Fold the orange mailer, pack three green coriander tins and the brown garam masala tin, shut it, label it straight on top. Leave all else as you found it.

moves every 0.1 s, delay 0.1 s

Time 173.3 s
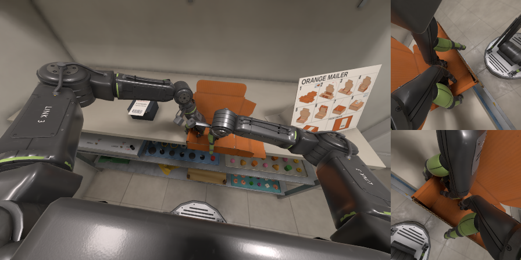C553 R514632323496595470511531594079t517508628i515606623m502598623r487605622l472604602e587584293 L491628340467594506407466514019t515473625i515421626m507456574r490460566l478461560e418551321 E508554

Lt501495498i501508499
Lt501494498i501509499m500500498r500500498l500500499
Lt501493498i501510499m500500497l500499498
Lt501492498i501509499r500500497
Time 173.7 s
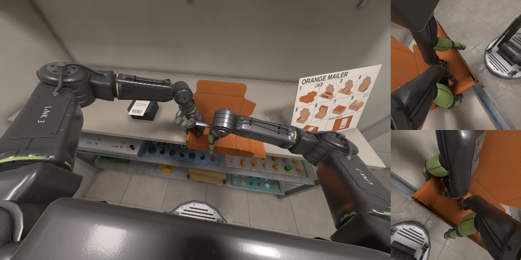C553 R514632323496595470511531594079t517508628i515606623m502598623r487605622l472604602e587584293 L491629340467594506407466514015t515471624i515425625m507456573r490460565l478461559e418551321 E508554

Lt501490498i501509499m500500497l501499498
Lt501488497i501509498r500499498l501500498
Lt501487497i501510498m500500498r500499498
Lt501486496i501510498r500499498l500500498
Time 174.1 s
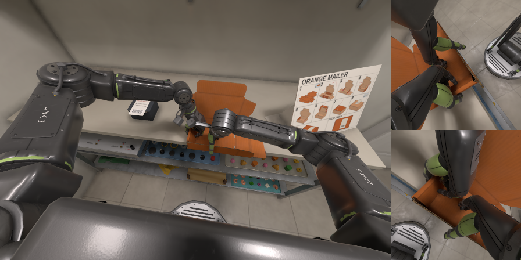C553 R514632323496595470512531594079t517508628i514606623m502598623r487605622l472604602e587584293 L491629340467594506407466514011t515469624i516430625m507456570r490460563l479460557e418551321 E508554

L500500501t502485496i501510498m500500498r500499498
L500501501501500501500t502484495i501510498
L500501501501500502500t502483495i501511498l500500499
L499501501500500502500t502482494i501512497m500500499r500500499
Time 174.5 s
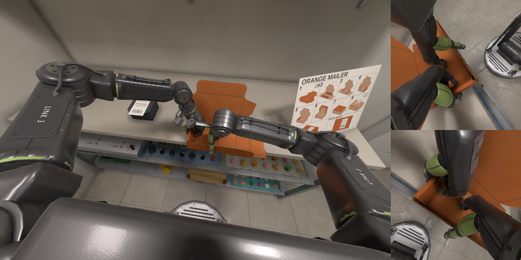C553 R514632323496595470512531594079t517508628i514606623m502598623r487605622l472604602e587584293 L490629340466594506407465514007t515467624i516432624m507456568r490459561l479460555e418551321 E508554

L498502501500500502500t502481493i501514496
L498502501500500502500t502481493i502516496m500500499r500500499l500499499
Lt502480493
Lt503479492i503518495m500499499r500499499
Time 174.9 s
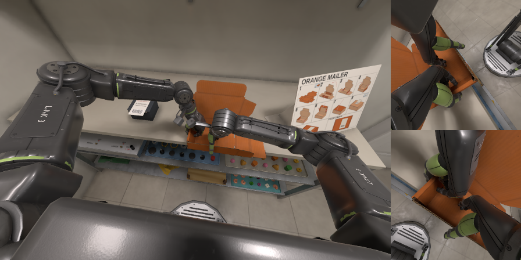C553 R514632323496595470511531594079t517508628i515606623m502598623r487605622l472604602e587584293 L490628340465593506408464514007t515466624i515432625m507456567r490459560l478460554e419550321 E508554

hold
Lt503477491i502520494m500499499r499499499l501500499
Lt503476490i503521493m500500499r499500499
Lt503475490i503522493r500500498l500500499
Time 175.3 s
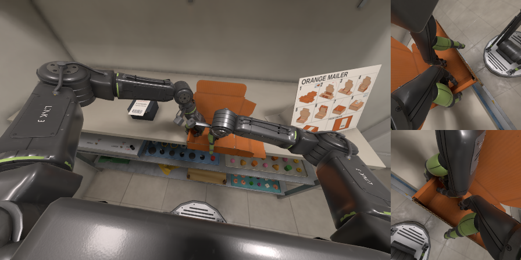C553 R514632323496595470511531594079t517508628i514606623m502598623r487605622l472604602e587584293 L490628340465593506408464514007t515466624i515432625m507455566r490458559l479459553e419550321 E508554

Lt503474489i503523492m500500498
hold
Lt504473488i503523492r500499499l500499499
Lt504472487i504523491
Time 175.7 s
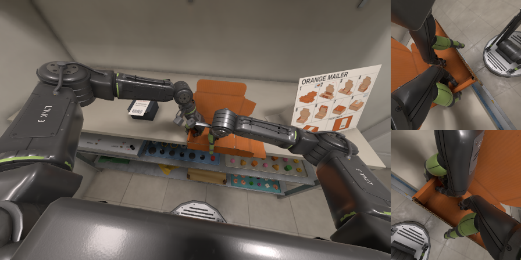C553 R514632323496595470511531594079t517508628i514606623m502598623r487605622l472604602e587584293 L490629340464593506408464514002t515463623i515436624m507455564r490458557l478459552e419550321 E508554

Lt505472487i504521492m500500499
Lt504472487
Lr500500499
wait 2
L501501499499500493500e491501497
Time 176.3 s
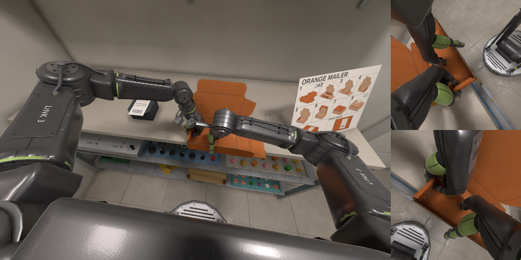C553 R514632323496595470512531594079t517508628i514606623m501598623r487606622l472604602e587584293 L489629340464593506408463514000t516460623i518441623m507455563r490457556l478458551e419550321 E508554

L500500499497500486500
L499500500496500484500
L499500500497500484500
L500502499498500489500
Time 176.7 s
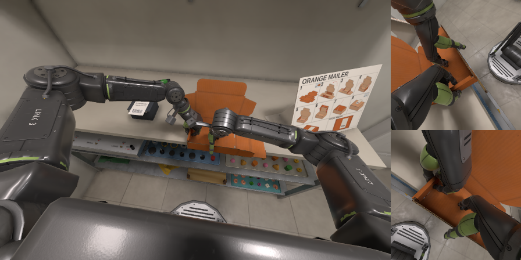C553 R514632323496595470512531594079t517508628i514606623m501598623r487605622l472604602e587583293 L489628340479598504403479514000t516459622i518440623m507455563r490457556l478458551e411553318 E508554

L502504499499500495500
L503506499t505476488i502520492l500500499
L503508499499501499500
L503510499
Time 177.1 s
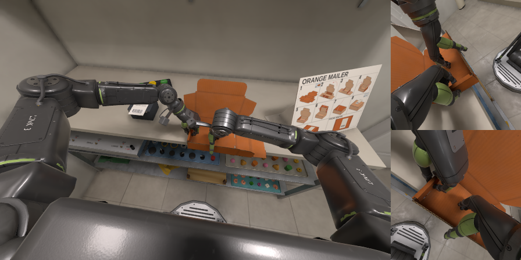C553 R515632323496595470512531594079t517508628i514606623m501598623r487606622l472604602e588584293 L489628340489599503402489514000t516458622i518440623m507455563r490457556l478458551e407556316 E508554

L502512499t503476488i503521490
L502514499499500500500
L501515499
Li504518492m500500502l501500500
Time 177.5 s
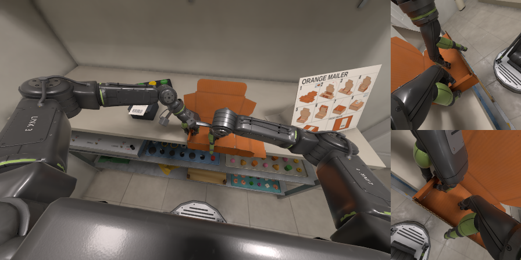C553 R514632324496595470512531594080t517508628i514607623m501599623r487606621l472604602e588584294 L489629341490600503402490515000t516460622i516442622m507455561r490457556l478458551e407557317 E508554

hold
hold
hold
L500511498498500500500t501479491i496514494m500500502
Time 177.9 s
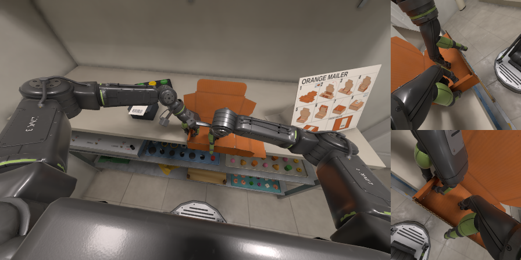C553 R514632324496595469512531594080t517508628i514607623m501599623r487606621l472604602e587584294 L489629341491600504402490515000t517461623i524443623m507454560r490457556l478458551e407557317 E508554

Ri501500500m500500501 L499509499498500499500t500493498i498505498m500500501
Rt500499500i500501500m500501500r500501500 L499507499498501498500t500501500i501499500
Rt500496500m500504500 L499504499498500498500t500503500i503497501
Rm500505500 L499502500498500498500t500504500i502495501
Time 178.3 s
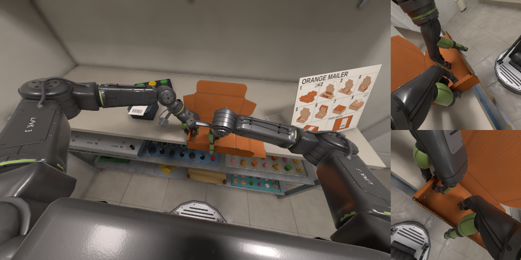C553 R514632323496595469511531594079t517508628i514606623m501599623r487606621l472604602e587583294 L489629341493600503401492515000t517463623i522443623m507454560r490457556l478458551e406558316 E508554

R501516494i501500500 L498499500499500497500t499524500i500477503m500502505r500502504l500502504
R501508494r501501500 L498493501t499541499i497464503m500501508r500501504l500501503
R501499494i501498501m500505500 L499485501499500499500t499534500i496470502m499502510r500502507l501502506
R501491495 L501472501t499518500i494485499m499501511l500501503e497486499
